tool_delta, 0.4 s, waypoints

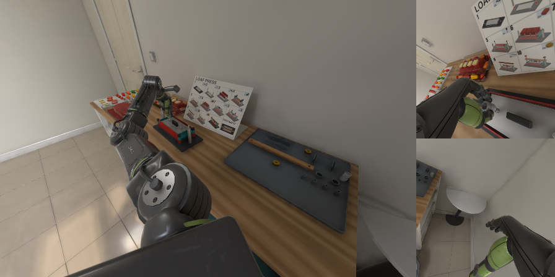R 340 131 -273, 0 100 0, 94 0 33, 96, tips 15 -12 123, 21 106 124, 4 106 125, -13 107 122, -28 104 102. L -233 375 748, -2 100 0, -3 0 -100, 14, tips 15 -30 124, 25 -58 125, 6 -60 126, -10 -42 56, -22 -42 51. Base. Head 71 37. Camera 497, 0 61 80, 100 0 0

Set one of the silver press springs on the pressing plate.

R500500500t500500500 L502503519500500500487t501488497i499506498m500506497r500500500l500500500 B500500500
